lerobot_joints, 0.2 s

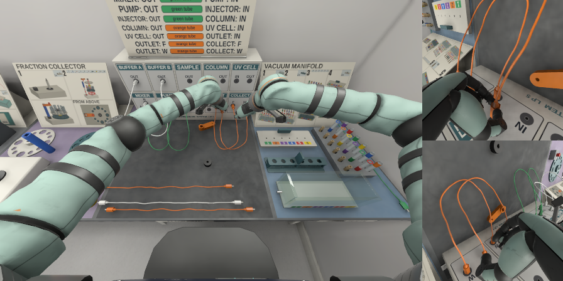R joints 80 58 -70 107 80 -69 -23, 568 -145 1016, 71 -33 -62, -1 88 -47, 14, tips 14 21 91, 14 58 92, 6 37 62. L joints 80 16 -59 55 69 -65 -40, 672 -24 961, 71 30 -64, 0 91 42, 4, tips 15 -27 91, 15 -48 92, 5 -38 52. Torso joints 271. Base. Head 0 46. Camera 125 -1 1392, 62 0 -78, 0 -100 0
{"right_j1.pos": 79.9, "right_j2.pos": 58.3, "right_j3.pos": -70.3, "right_j4.pos": 107.1, "right_j5.pos": 79.5, "right_j6.pos": -68.7, "right_j7.pos": -22.6, "right_grip.pos": 18, "right_thumb_x.pos": 14.5, "right_thumb_y.pos": 20.6, "right_thumb_z.pos": 90.9, "right_index_x.pos": 14.1, "right_index_y.pos": 57.9, "right_index_z.pos": 91.6, "right_middle_x.pos": 5.5, "right_middle_y.pos": 36.9, "right_middle_z.pos": 62.2, "left_j1.pos": 80.0, "left_j2.pos": 15.6, "left_j3.pos": -58.9, "left_j4.pos": 54.9, "left_j5.pos": 69.5, "left_j6.pos": -64.6, "left_j7.pos": -40.2, "left_grip.pos": 4, "left_thumb_x.pos": 15.0, "left_thumb_y.pos": -26.8, "left_thumb_z.pos": 91.1, "left_index_x.pos": 15.2, "left_index_y.pos": -48.2, "left_index_z.pos": 91.7, "left_middle_x.pos": 5.4, "left_middle_y.pos": -37.6, "left_middle_z.pos": 52.2, "t1.pos": 270.7, "forward.pos": 0.0, "left.pos": 0.0, "turn_left.pos": 0.0, "pan.pos": 0.1, "tilt.pos": 45.9}

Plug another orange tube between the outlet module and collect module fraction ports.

{"right_j1.pos": 79.9, "right_j2.pos": 58.3, "right_j3.pos": -70.3, "right_j4.pos": 107.1, "right_j5.pos": 79.5, "right_j6.pos": -68.7, "right_j7.pos": -22.6, "right_grip.pos": 17, "right_thumb_x.pos": 14.9, "right_thumb_y.pos": 20.3, "right_thumb_z.pos": 90.8, "right_index_x.pos": 14.2, "right_index_y.pos": 57.3, "right_index_z.pos": 91.6, "right_middle_x.pos": 5.5, "right_middle_y.pos": 36.8, "right_middle_z.pos": 61.6, "left_j1.pos": 80.2, "left_j2.pos": 15.3, "left_j3.pos": -58.8, "left_j4.pos": 53.8, "left_j5.pos": 69.8, "left_j6.pos": -64.1, "left_j7.pos": -41.1, "left_grip.pos": 0, "left_thumb_x.pos": 15.1, "left_thumb_y.pos": -34.0, "left_thumb_z.pos": 87.9, "left_index_x.pos": 16.2, "left_index_y.pos": -41.2, "left_index_z.pos": 87.7, "left_middle_x.pos": 5.4, "left_middle_y.pos": -37.6, "left_middle_z.pos": 52.1, "t1.pos": 270.7, "forward.pos": 0.0, "left.pos": 0.1, "turn_left.pos": 0.0, "pan.pos": 0.1, "tilt.pos": 45.9}
